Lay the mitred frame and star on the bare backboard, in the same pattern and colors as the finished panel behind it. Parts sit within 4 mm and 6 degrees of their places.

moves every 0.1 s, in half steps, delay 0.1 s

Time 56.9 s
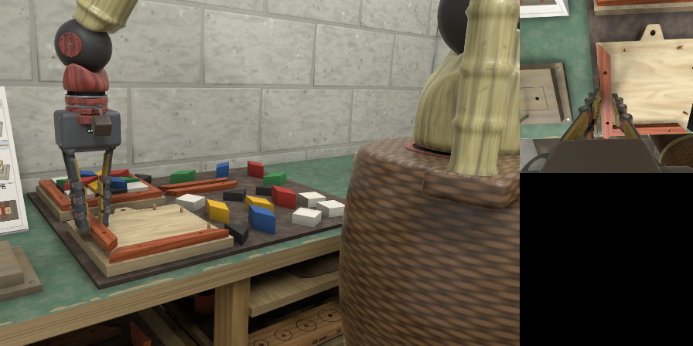C513 R433561426501600500580499560021e503408413

R504510499
R502510499
R503510498
R503508500
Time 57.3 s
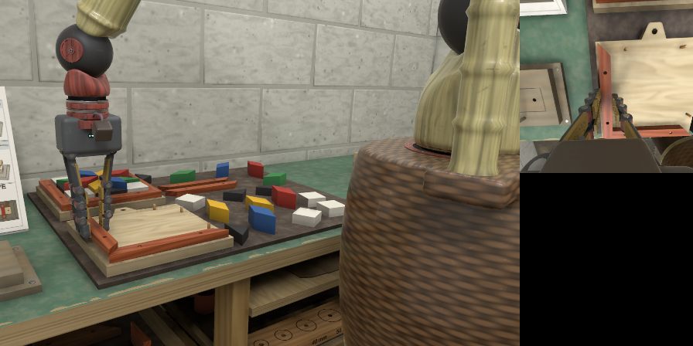C513 R434563426501600500580499560021e502409413

R503508500
hold
R503502498
hold
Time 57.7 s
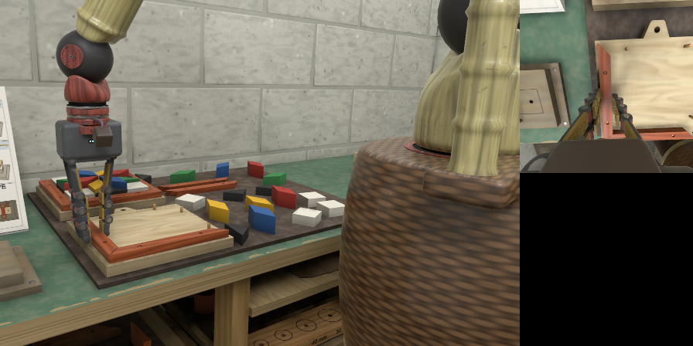C513 R433565426501600500580499559021e501411413

hold
hold
R503500500500500500510
R503500500500500500508
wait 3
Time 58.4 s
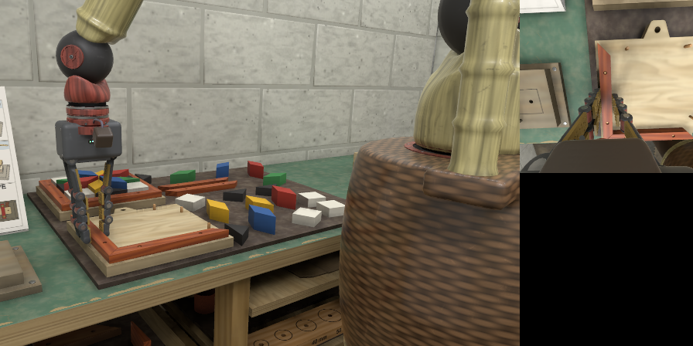C513 R433565426501600500580499560022e501411413

hold
hold
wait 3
R503486498
R504472499500500500505
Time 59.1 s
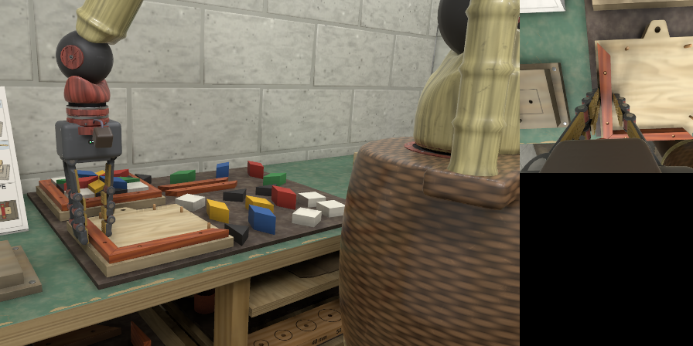C513 R434565426501600500580499560029e501411413

R505452507500498500500
R511442516500494500500
R519442541500482500500
R528454568500468500500
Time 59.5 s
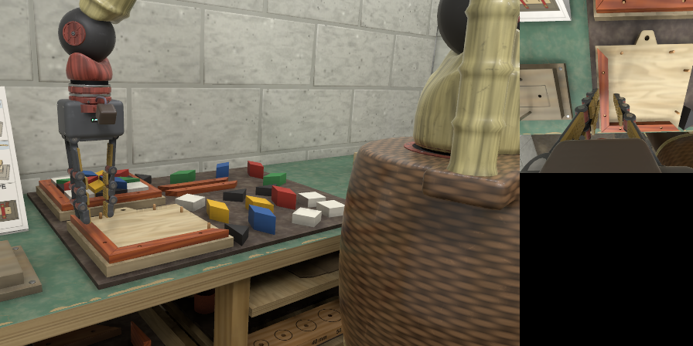C513 R435556428501600500578500562029e505405414

R539474597500454500500
R546492614500446500500
R547500623502444499500
R548500625502442499500
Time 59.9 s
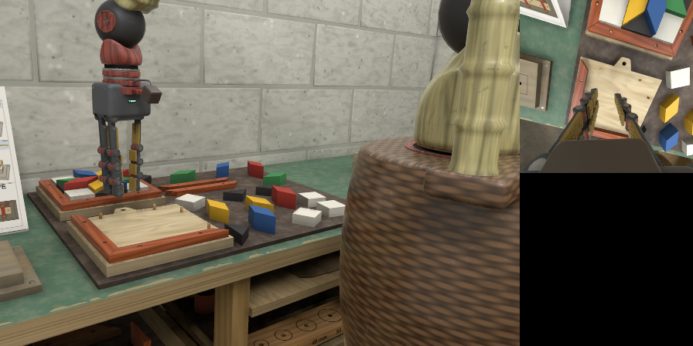C513 R442551449500600499554501584034e512400423

R550498624502442499500
R550500624502442499500
R551500625503442500500
R550500626503440500500
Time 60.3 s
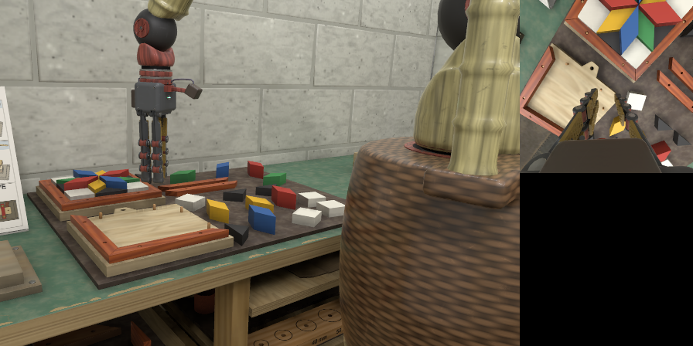C513 R452551474501600499515501599034e517401436

R550498626502440499500
R548500625502442499500
R550504624503442500500
R549508619503444500500
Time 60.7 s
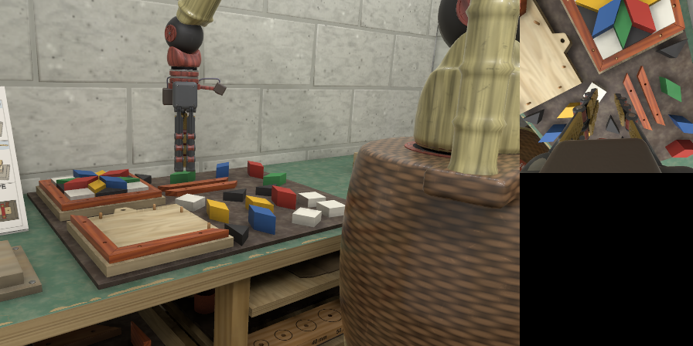C513 R461551500501600499474501596034e521403449

R543520607502450499500
R534532586502460499500
R523544554500474500500
R512544528501486502500
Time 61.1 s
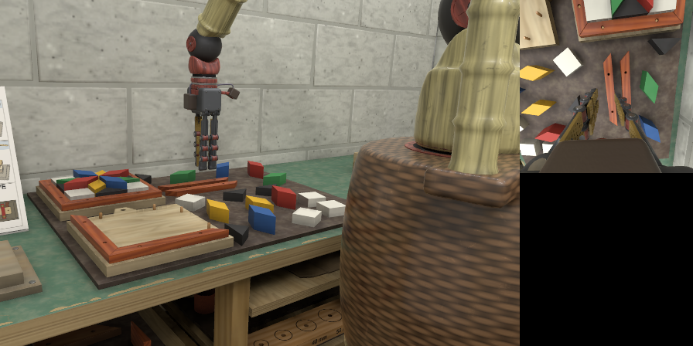C513 R469556521501600499444501583034e524409461

R505536507503494500500
R502522499
R502510496
hold
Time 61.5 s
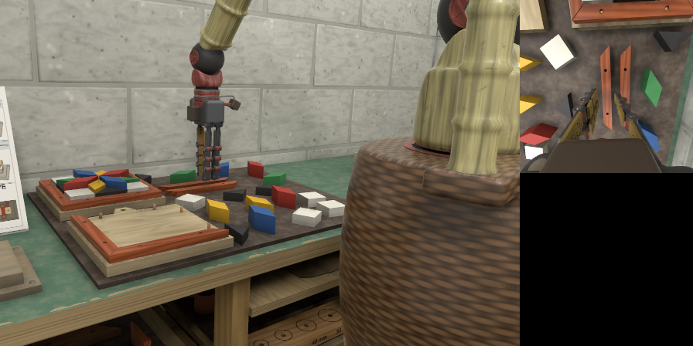C513 R470562523501600500441501580034e523414465

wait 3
R502500499
hold
hold
R502506499
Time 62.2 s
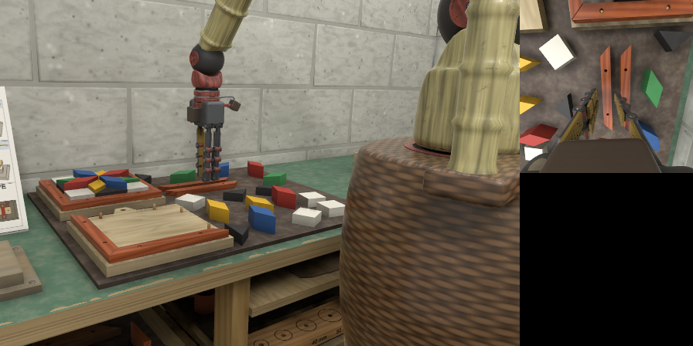C513 R470563523501600500441501581034e523414465

R502516499
R502524499
R502528499
R502526499
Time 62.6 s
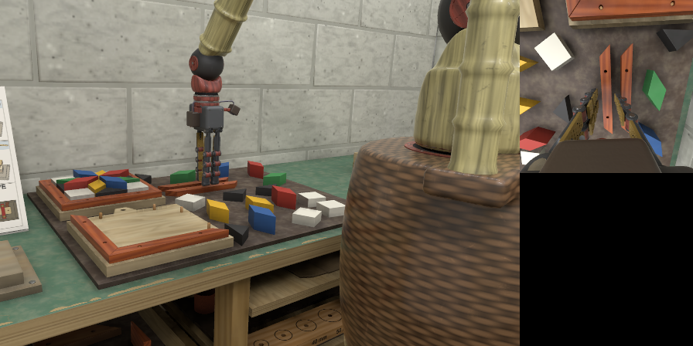C513 R470566523501600500441501581034e522416466

R503522500
R503512500
R503508498
R502502499
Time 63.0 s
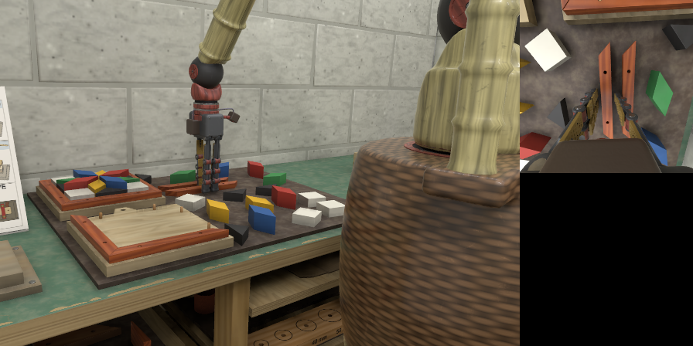C513 R470570523501600500441501581034e521420468

hold
R503498500500500500478
hold
hold
R502500499
